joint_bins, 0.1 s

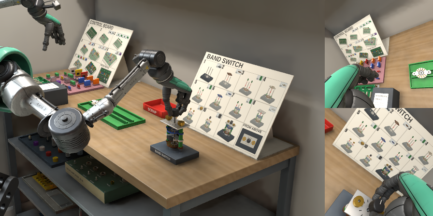R joints -41 60 80 104 69 -82 10, 334 -645 996, 0 0 -100, 87 -49 -1, 17, tips 15 31 124, 23 63 125, 6 63 125, -10 43 56, -22 42 51. L joints 121 13 -81 90 -105 95 -105, 506 -67 1127, 0 0 -100, -100 0 0, 96, tips 15 12 123, 21 -106 124, 4 -106 125, -13 -107 122, -28 -104 102. Torso joints 210. Base. Camera -989 -1151 1525, 87 36 -34, 39 -92 1

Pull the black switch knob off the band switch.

129 131 129 129 128 125 131 7 128 129 127 128 128 128 128 128 128 128 128 128 128 128 128 128 128 128 128 128 128 128 255 128 128 128 128 128 128 128 128 128 128 128 128 128 128 128 128 128 128 128
